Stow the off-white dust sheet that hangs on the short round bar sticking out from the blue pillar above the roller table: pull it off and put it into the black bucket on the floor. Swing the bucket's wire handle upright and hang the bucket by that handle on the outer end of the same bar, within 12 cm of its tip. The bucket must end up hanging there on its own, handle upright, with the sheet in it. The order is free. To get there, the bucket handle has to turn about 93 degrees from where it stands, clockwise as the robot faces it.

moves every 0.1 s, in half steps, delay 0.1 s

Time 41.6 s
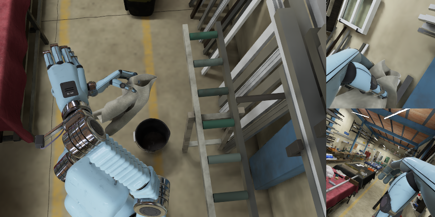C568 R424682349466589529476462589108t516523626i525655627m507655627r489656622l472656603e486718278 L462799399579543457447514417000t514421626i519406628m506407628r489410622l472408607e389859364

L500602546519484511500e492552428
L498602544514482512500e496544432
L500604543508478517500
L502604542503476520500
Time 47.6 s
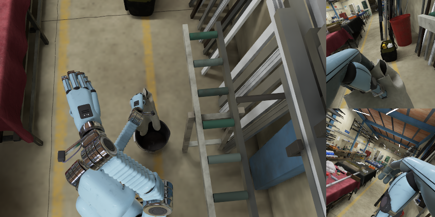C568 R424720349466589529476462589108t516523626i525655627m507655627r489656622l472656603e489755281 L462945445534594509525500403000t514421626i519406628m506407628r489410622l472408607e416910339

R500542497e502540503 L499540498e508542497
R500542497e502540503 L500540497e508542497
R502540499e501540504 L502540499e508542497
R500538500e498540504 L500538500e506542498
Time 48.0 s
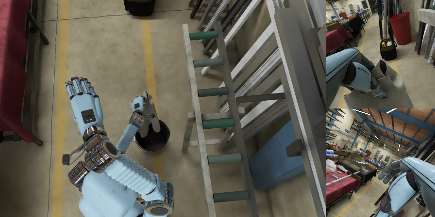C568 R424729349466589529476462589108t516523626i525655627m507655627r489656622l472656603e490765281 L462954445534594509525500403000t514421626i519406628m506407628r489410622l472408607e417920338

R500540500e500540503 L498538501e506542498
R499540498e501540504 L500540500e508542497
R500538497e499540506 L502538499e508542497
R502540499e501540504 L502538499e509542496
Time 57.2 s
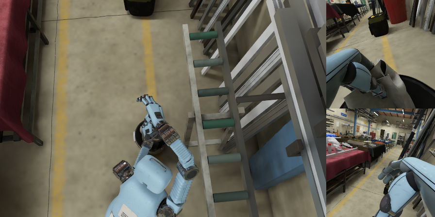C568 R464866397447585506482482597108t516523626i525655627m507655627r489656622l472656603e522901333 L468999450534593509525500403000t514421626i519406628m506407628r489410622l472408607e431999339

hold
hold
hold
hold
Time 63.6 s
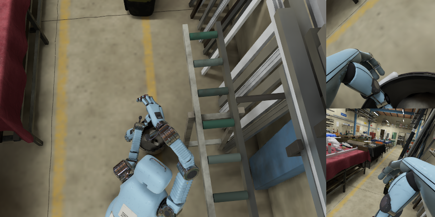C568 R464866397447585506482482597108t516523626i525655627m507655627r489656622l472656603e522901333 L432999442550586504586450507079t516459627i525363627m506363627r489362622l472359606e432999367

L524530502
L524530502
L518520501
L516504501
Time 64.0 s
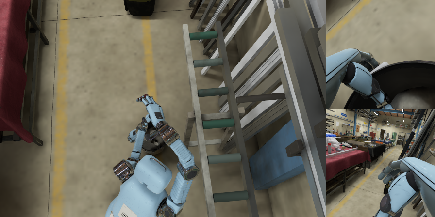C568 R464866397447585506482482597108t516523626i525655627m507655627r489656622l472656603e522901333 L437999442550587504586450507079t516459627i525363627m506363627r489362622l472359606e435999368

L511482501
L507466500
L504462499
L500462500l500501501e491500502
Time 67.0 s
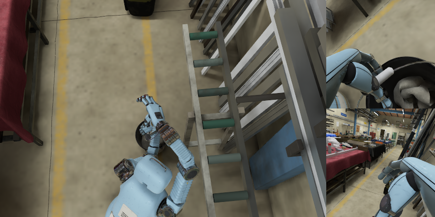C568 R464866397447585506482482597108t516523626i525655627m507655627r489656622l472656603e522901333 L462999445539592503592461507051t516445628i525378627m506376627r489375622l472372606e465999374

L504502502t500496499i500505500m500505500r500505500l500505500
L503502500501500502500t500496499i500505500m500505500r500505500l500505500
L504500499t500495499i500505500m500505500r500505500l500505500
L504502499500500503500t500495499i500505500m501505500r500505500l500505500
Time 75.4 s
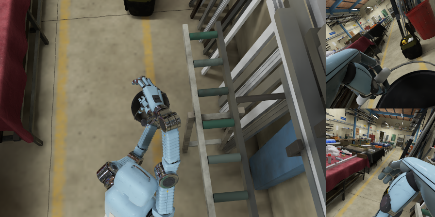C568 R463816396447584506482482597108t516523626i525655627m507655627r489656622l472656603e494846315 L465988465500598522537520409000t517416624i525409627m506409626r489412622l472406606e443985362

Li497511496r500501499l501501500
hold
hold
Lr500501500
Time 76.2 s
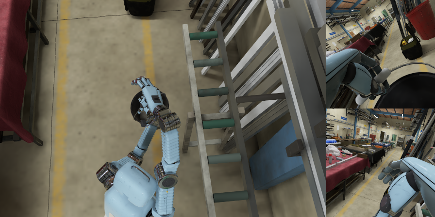C568 R463816396447584506482482597108t516523626i525655627m507655627r489656622l472656603e494846315 L465988465500598522537520409000t516416624i524409627m506409626r489413621l473406606e443985362

hold
hold
hold
hold
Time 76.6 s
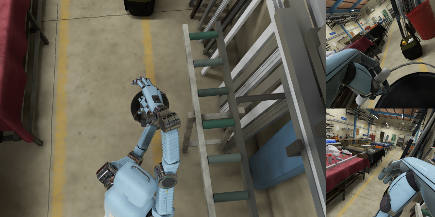C568 R463816396447584506482482597108t516523626i525655627m507655627r489656622l472656603e494846315 L465987465500598522537520409000t516416624i524409627m506409626r489413621l473406606e443985362

hold
R491490482503500500500
R486488468506502501500
R491490462507504502500
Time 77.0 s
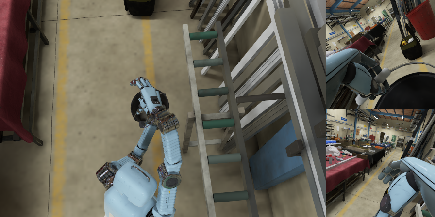C568 R461814393447584508483480596108t516523626i525655627m507655627r489656622l472656603e503848315 L465987465500598522537520409000t516416624i524409627m506409626r489413621l473406606e443985362

R488488461505502504500
R484486459504502502500
R479482443507504502500
R470476422512506503500e539498472
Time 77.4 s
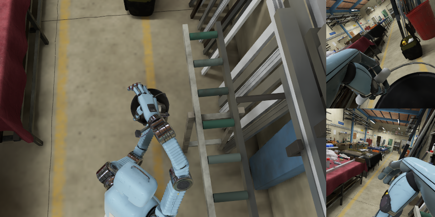C568 R458811383446583514486475596108t516523626i525655627m507655627r489656622l472656603e513848311 L465987465500598522537520409000t516416624i524409627m506409626r489413621l473406606e443985362

R466472410515506503500
R465472408512506503500
R466472410512506503500
R465472411512506503500
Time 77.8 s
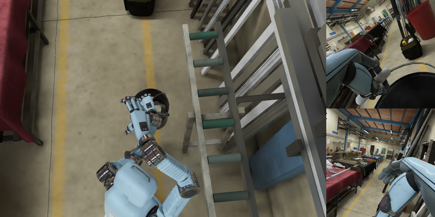C568 R450805364445579527493464593108t516523626i525655627m507655627r489656622l472656603e518846302 L465987465500598522537520409000t516416624i524409627m506409626r489413621l473406606e443985362

R470476425510506503500
R479482446508504501500
R487490470
hold
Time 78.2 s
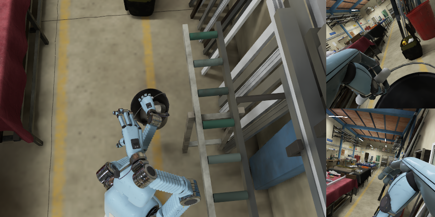C568 R445801352445577534497458591108t516523626i525655627m507655627r489656622l472656603e518843295 L465987465500598522537520409000t516416624i524409627m506409626r489413621l473406606e443985362

hold
hold
hold
hold
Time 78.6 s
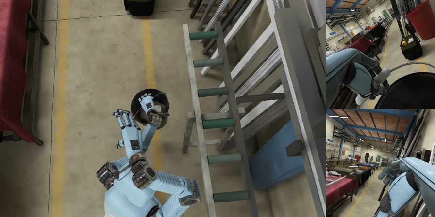C568 R445801352445577533496458591108t516523626i525655627m507655627r489656622l472656603e518843295 L465987465500598522537520409000t516416624i524409627m506409626r489413621l473406606e443985362

hold
R499498496 Ll500501500
hold
hold
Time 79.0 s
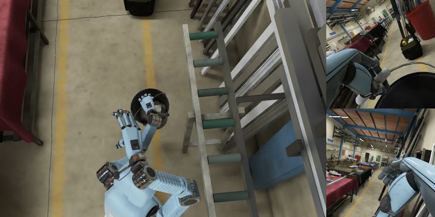C568 R445801352445577533496458591108t516523626i525655627m507655627r489656622l472656603e518843295 L465987465500598522537520409000t516416624i524409627m506409626r489413621l472406606e443985362

hold
L500494500
R499494496 L499488498
R498486494e498488497 L499480498e506484498
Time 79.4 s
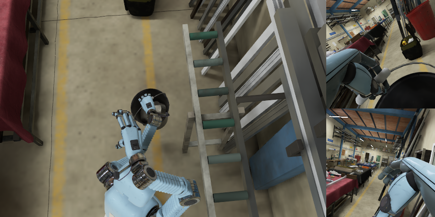C568 R445801352445577533496458591108t516523626i525655627m507655627r489656622l472656603e517843295 L465987465500598522537520409000t516416624i524409627m506409626r489413621l472406606e443985362

R495480494e498480494 L499474498e508472494
R495474494e500474493 L500468497e505466494
R499470496e498472491 L499466498e502462496
R499464496e497466490 L499458498e502456496
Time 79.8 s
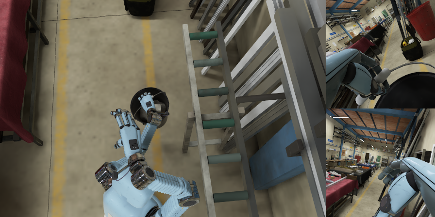C568 R444795351445577533496458591108t516523626i525655627m507655627r489656622l472656603e516837293 L465981465500598522537520409000t516416624i524409627m506409626r489413621l472406606e444978361

R498458497e496462491 L500452497502500499500e504452495
R498452497e490458490 L500448497e504448495
R498448497e487456490 L499444498e503446498
R500452497e491458492 L500448500e502448499
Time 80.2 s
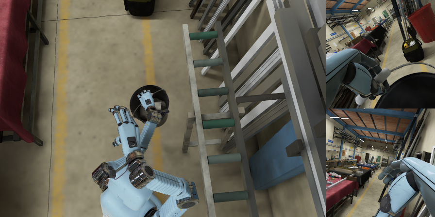C568 R444784351445577533496458591108t516523626i525655627m507655627r489656622l472656603e514827291 L465970465501598522537520409000t516416624i524409627m506409626r489413621l472406606e445966360

R500456497e494462492 L502452499e500450497
R500458497e497462492 L500456497e499452496
R499460498502500499500e498462491 L499454498e499452496
R498460497e497462492 L499454498e499452496
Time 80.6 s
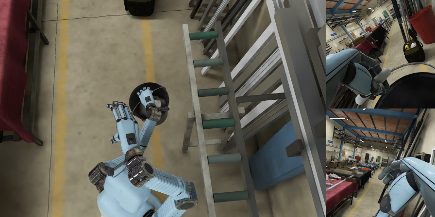C568 R444775351445577533496458591108t516523626i525655627m507655627r489656622l472656603e513819289 L465960465500597522537520409000t516416624i524409627m506409626r489413621l472406606e444955359

R500458497e497462492 L499454498e500452497
R500460497e497462492 L499458498e498452497
R499460498e498462494 L500458497e498452497
R499458498e495460494 L500452497e499452498
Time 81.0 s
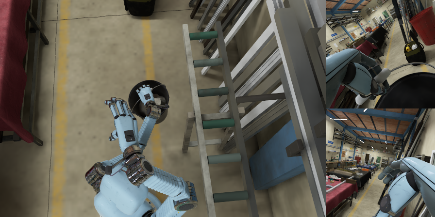C568 R444766351445577533496458591108t516523626i525655627m507655627r489656622l472656603e512810288 L465951465501598522537520409000t516416624i524409627m506409626r489413621l472406606e444944358

R500458497e495462494 L500454500e499452498
R500460497e498462494 L500456500e499454498
R500462500e499462496 L499458498e498454497
R499458498e498460494 L500456497e499452496
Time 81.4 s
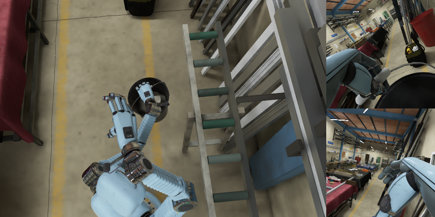C568 R444757351445577533496458591108t516523626i525655627m507655627r489656622l472656603e511801287 L465942465501597522537520409000t516416624i524409627m506409626r489413621l472406606e444934358

R500458497e498460494 L500454497e500452497
R502458499e496460495 L500452497i498510496e499452498
R502458499e496460495 L499456498e499454498
R499460498e499462496 L499458498e499454498
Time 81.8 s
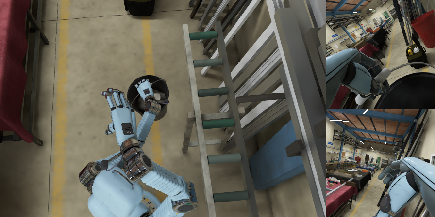C568 R444747351445577533496458591108t516523626i525655627m507655627r489656622l472656603e510792285 L465933465500597522537521409000t516416624i524409627m506409626r489413621l472405606e443923357

R499458498e498460497 L500456497e499454498
R500458497e499460496 L502454499e500452500
R500458497e499460496 L499454498e500452500
R500456497e498460497 L499452498e500452500
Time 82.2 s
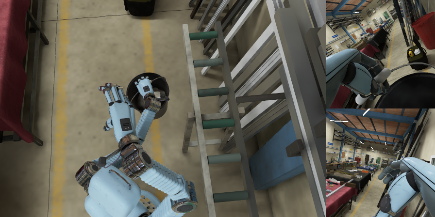C568 R445738351445577533496458591108t516523626i525655627m507655627r489656622l472656603e510783285 L465924465501597522537520409000t516416624i524409627m506409626r489413621l472405606e443913357

R499460498e499460496 L499456498e499454498
R499460498e499460496 L499456498e500454500
R500458497e498460497 L500456497e500454500
R500458497e499460498 L500454497e500454500
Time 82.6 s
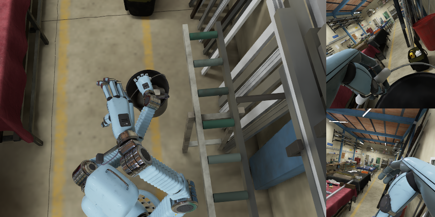C568 R445729352445577533496458591108t516523626i525655627m507655627r489656622l472656603e509774284 L465915465501598522537520409000t516416624i524409627m506409626r489413621l472405606e443902357

R500456497e498460497 L499452498e500454500
R502458499e498460497 L499456498500500500500e500454500
R502460499498502501500e499460498 L502456499e500456500
R502458499e499460498 L502454499e500456500
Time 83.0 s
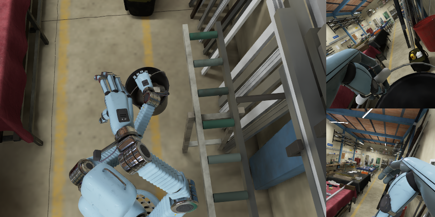C568 R445720352445577533496458591108t516523626i525655627m507655627r489656622l472656603e509765284 L465906465500598522537520409000t516416624i524409627m506409626r489413621l472405606e443892357

R499458498501500502500e502460499 L499454498e500456500
R498460497e503462498 L499456498e499456498
R500460497e500460497 L500456497e500458500
R500460497e499460498 L500456497e500458500
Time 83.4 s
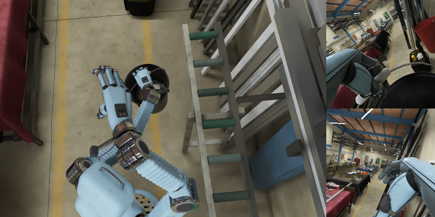C568 R445711352445576533497458591108t516523626i525655627m507655627r489656622l472656603e509756283 L465897465500598522537520409000t516416624i524409627m506409626r489413621l472405606e443882357

R500462497e500462500 L499458498e500458500
R500466497e504464499 L499464498e499460498
R500472497e509466498 L500470497e498462497
R500478497e506474501 L500474497e499470498
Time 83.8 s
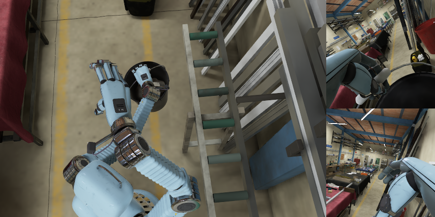C568 R445703352445576533497458591108t516523626i525655627m507655627r489656622l472656603e510748283 L465889465500598522537520409000t516416624i524409627m506409626r489413621l472405606e442874356

R500484497e500484500 L500480497e500482500
R499490498e497490500 L499486498e500492500
R499494498
hold
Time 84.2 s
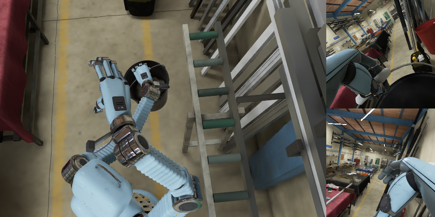C568 R445701352445576533497458591108t516523626i525655627m507655627r489656622l472656603e510745283 L465887465500598522537520409000t516416624i524409627m506409626r489413621l472405606e442871356

hold
R499496496 L502492499
R499488496e497488500 L502484499e503488500
R498476497e499476498 L499472498e502474499
R498464497e499464498 L500458497e502462499
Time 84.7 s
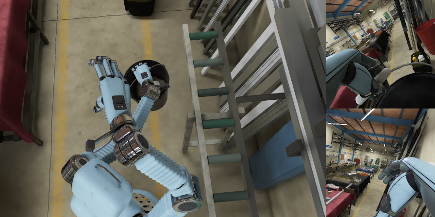C568 R445698352445576533497458591108t516523626i525655627m507655627r489656622l472656603e510743283 L465885465500598522537520409000t516416624i524409627m506409626r489413621l472405606e442868356

R499454496e494458499 L499450496e503458500
R499448496e490454500 L500444497e501456502
R500450497e492456499 L499448498e501456502
R499458498e497458500 L499454498e501458502
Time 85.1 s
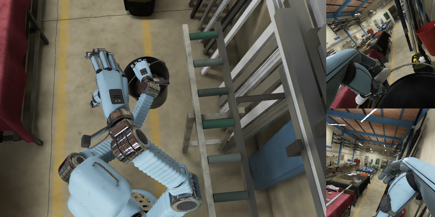C568 R445688352445576533496458591108t516523626i525655627m507655627r489656622l472656603e508733283 L465874465500598522537520409000t516416624i524409627m506409626r489413621l472405606e443859356

R500462497e500460500 L500456497e500458500
R500460497e500460500 L500456497e500458500
R500458497e500460500 L500456497e500458500
R499458496e499458498 L499454498e503458500
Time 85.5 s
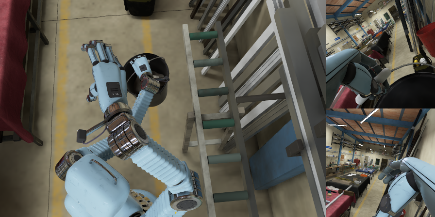C568 R445679352445576533497458591108t516523626i525655627m507655627r489656622l472656603e508724283 L465865465500598522537520409000t516416624i524409627m506409626r489413621l472405606e443850356

R499460496e499460498 L499456498e503458500
R500460497e500460500 L500456497e500460500
R500460497e500460500 L500456497e500460500
R500462497e500460500 L499456498e500460500
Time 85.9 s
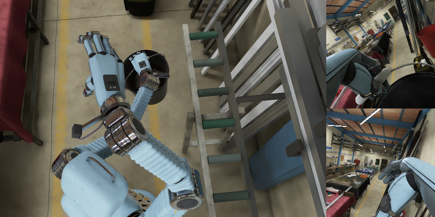C568 R445670352445576533497458591108t516523626i525655627m507655627r489656622l472656603e508715282 L465856465500598522537520409000t516416624i524409627m506409626r489413621l472405606e443841356

R499466496e503464500 L499462498e500460500
R498474497e510468500 L500470497e499464498
R499486498e507482500 L500484497e499478498
R500496497
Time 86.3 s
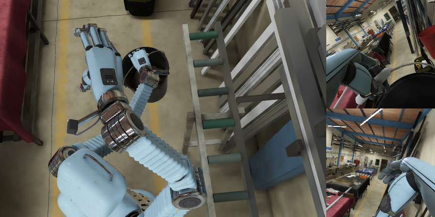C568 R445664352445576534497458591108t516523626i525655627m507655627r489656622l472656603e510708282 L465850465500598522537520409000t516416624i524409627m506409626r489413621l472405606e442834356

hold
hold
hold
L521458479505514504500e485514497
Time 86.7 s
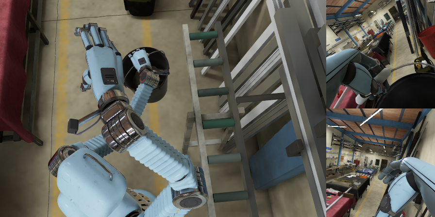C568 R445664352445576533497458591108t516523626i525655627m507655627r489656622l472656603e510709282 L465851465500598522537520409000t516416624i524409627m506409626r489413621l472405606e442834356

L543426457509530506500e465524497
L551416448511534504500e455520507
L551418448510534503500e453512521
L552418450508536504500e453500534
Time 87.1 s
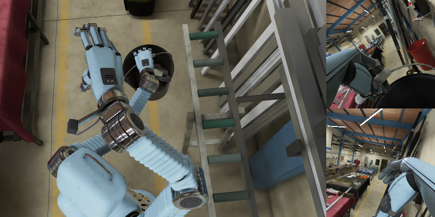C568 R445664352445576534497458591108t516523626i525655627m507655627r489656622l472656603e510709282 L476834455503596529514528405000t516416623i524409627m506409626r489413621l472405606e434838357

L553420451508536504500e456490541
L551420451508536504500l500502499e474484532
L549418449509536506500e496484521
L550416447508534504500e506482518
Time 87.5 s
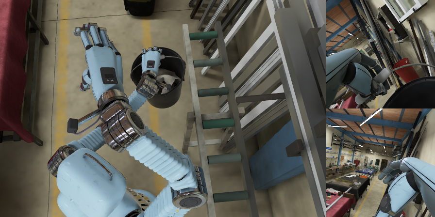C568 R445664352445576533497458591108t516523626i525655627m507655627r489656622l472656603e510709282 L487818445507594534487535407000t516416623i524409627m506409626r489413621l472406606e428836363

L549420445507534502500
L547422444507536500500l501502500
L547426439506536498500
L545426438503536498500
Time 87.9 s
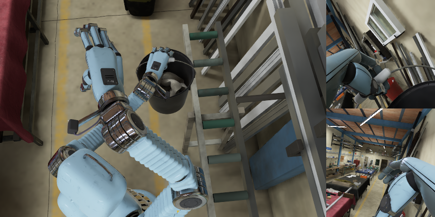C568 R445664352445576533497458591108t516523626i525655627m507655627r489656622l472656603e510709282 L498801432516592536463540416000t516416623i524409627m506409626r489413621l472407606e431832366

L544426436502536496500
L546426435504536495500
L546428435502536496500
L544428436503536498500
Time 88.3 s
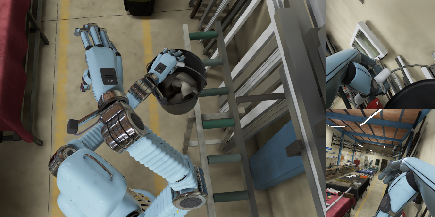C568 R445664352445576533497458591108t516523626i525655627m507655627r489656622l472656603e510709282 L509786418527591532442542430000t516416623i524409627m506409626r489413621l472407606e436825369

L543426437503536498500
L543426437502536496500
L544428436502536496500
L543430434502536496500
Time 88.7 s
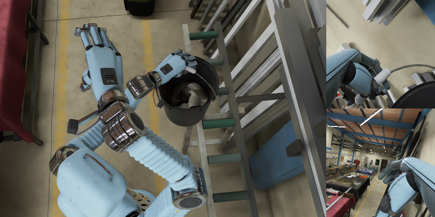C568 R445664352445576533497458591108t516523626i525655627m507655627r489656622l472656603e510709282 L520771404537590525426544450000t516416623i524409627m506409626r489413621l472407606e444815372

L541430436503536498500
L540430434502536499500
L539430430498534501500e524432512
L536432429498534504500e518422517
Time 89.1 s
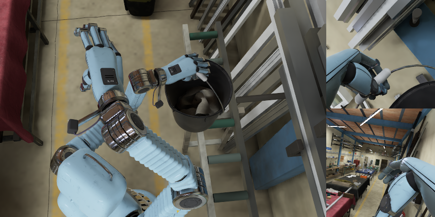C568 R445664352445576533497458591108t516523626i525655627m507655627r489656622l472656603e510708282 L529757388542590515415544472000t516416623i524409627m506409626r489413621l472407606e451801373

L535432430498534504500e525426503
L535430430498534504500
L536428432498530504500
L540428437499526506500e520410493
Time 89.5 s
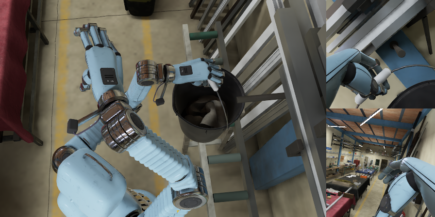C568 R445664352445576533497458591108t516523626i525655627m507655627r489656622l472656603e510708282 L538742372540592503408540494000t516416623i524409627m506409626r489413621l472407606e458784372

L540426444499520506500e514402489
L543432457498512504500
L550448467498508501500
L557472479e512456476
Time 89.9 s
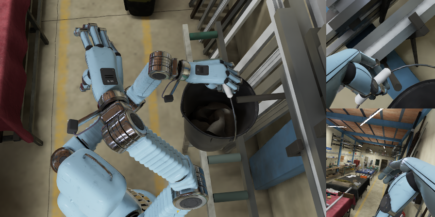C568 R445664352445576534497458591108t516523626i525655627m507655627r489656622l472656603e510708282 L548729362535594498407535506000t516416623i524409627m506409626r489413621l472407606e462765367

L559488488e507468482
L553496497e506472485
L547498499e505472486
L542500498e506476485
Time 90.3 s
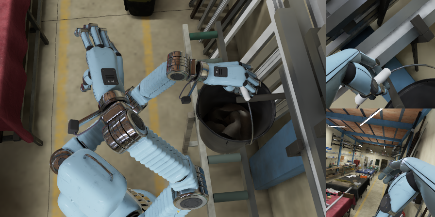C568 R445664352445576533497458591108t516523626i525655627m507655627r489656622l472656603e510708282 L560728359535594498407535506000t516416623i524409627m506409626r489413621l472407606e464757363

L536498498e510484480
L530498500
L524498499
L517500499
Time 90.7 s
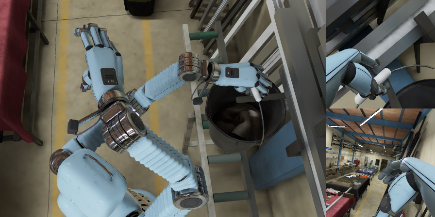C568 R445664352445576533497458591108t516523626i525655627m507655627r489656622l472656603e510708282 L568728359536593498407536506000t516416623i524409627m506409626r489413621l472407606e466753359

L510498500
hold
hold
L497496500
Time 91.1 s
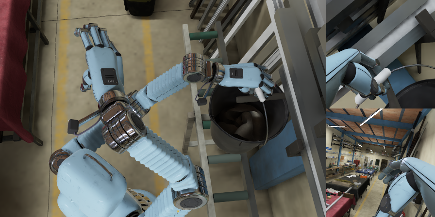C568 R445664352445576533497458591108t516523626i525655627m507655627r489656622l472656603e510708282 L569728359536593498407536505000t516416623i524409627m506409626r489413621l472407606e466752358

hold
hold
hold
L496496498
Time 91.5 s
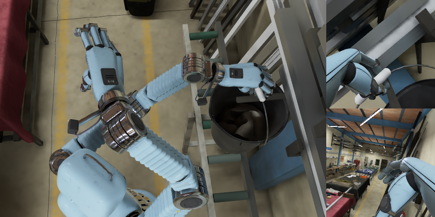C568 R445664352445576533497458591108t516523626i525655627m507655627r489656622l472656603e510708282 L569728359536593498407536505000t516416623i524409627m506409626r489413621l472407606e466753358

hold
L496496498
hold
hold
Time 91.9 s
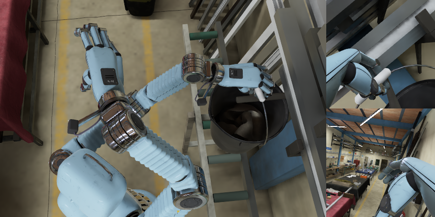C568 R445664352445576533497458591108t516523626i525655627m507655627r489656622l472656603e510708282 L569728359536593498407536505000t516416623i524409627m506409626r489413621l472407606e466753358

L496504498
L495514496
L494518495500502500500
L494514495l501502499
